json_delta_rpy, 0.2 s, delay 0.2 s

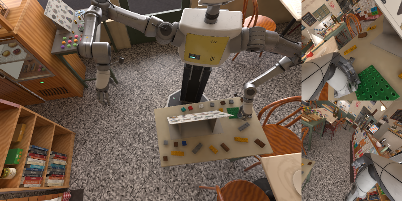R 503 -439 556, 0 0 -100, 100 0 0, 104, tips 9 -10 133, 25 112 135, 6 113 135, -11 113 131. L 228 394 32, 0 0 -100, -96 -28 0, 26, tips 15 -29 134, 25 -71 135, 6 -71 135, -11 -46 60. Base. Camera 834 -46 1268, -42 -21 -88, -26 96 -11

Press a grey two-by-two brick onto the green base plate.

{"right": {"position": {"x": 0.0, "y": -0.4, "z": -0.1}}, "left": {"position": {"x": 0.6, "y": -0.4, "z": -4.0}, "grip": 0.10}}
